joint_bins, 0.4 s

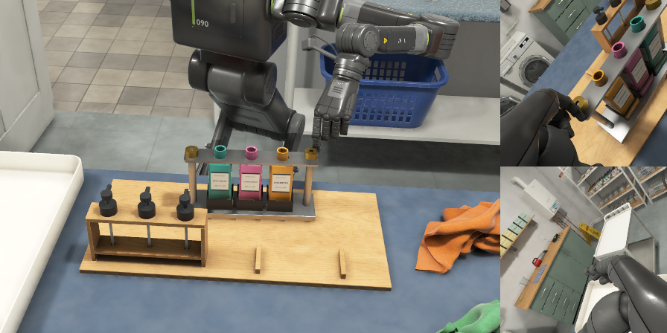R joints 118 49 -67 118 -128 93 -25, 495 -186 538, 83 53 -18, 50 -85 -17, 96, tips 15 -12 123, 21 106 124, 4 106 125, -13 107 122, -28 104 102. L joints 133 99 -118 127 76 -71 28, 368 401 170, 0 0 -100, -100 5 0, 43, tips 15 -6 124, 16 -83 126, 6 -44 74, -10 -40 66, -22 -39 60. Torso joints 294. Base. Camera 1506 694 933, -75 -31 -59, -40 92 3

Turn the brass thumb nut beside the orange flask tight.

128 128 128 128 128 128 128 255 128 128 128 128 128 128 128 128 128 128 128 128 128 128 128 123 114 125 115 129 138 130 120 128 128 128 127 126 127 128 128 128 128 128 128 128 128 128 128 128 128 128
